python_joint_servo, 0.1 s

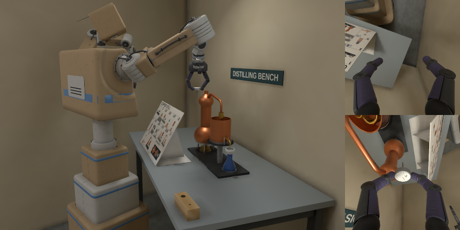R joints 135 48 -110 111 -71 26 21, 412 -260 381, 24 25 -94, -73 68 0, 32, tips 0 -24 146, 0 25 146. L joints 140 38 -133 96 -78 35 44, 402 359 349, 1 0 -100, 6 100 0, 92, tips 0 55 146, 0 -54 146. Torso joints 498. Base. Camera -590 -1204 525, 65 74 -21, 75 -66 -1
right.servo_j([2.358, 0.840, -1.919, 1.940, -1.248, 0.446, 0.358])
right.gripper.move(0.032)
right.move_thumb(0.000, -0.024, 0.146)
right.move_index(0.000, 0.025, 0.146)
left.servo_j([2.441, 0.662, -2.314, 1.671, -1.354, 0.611, 0.769])
left.gripper.move(0.092)
left.move_thumb(0.000, 0.055, 0.146)
left.move_index(0.000, -0.054, 0.146)
torso.move(0.498)
base.move(0.000, 0.000, 0.000)

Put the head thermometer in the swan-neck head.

right.servo_j([2.414, 0.758, -1.970, 1.817, -1.242, 0.514, 0.338])
right.gripper.move(0.018)
right.move_thumb(0.000, -0.016, 0.143)
right.move_index(0.000, 0.012, 0.143)
left.servo_j([2.441, 0.660, -2.313, 1.670, -1.355, 0.613, 0.769])
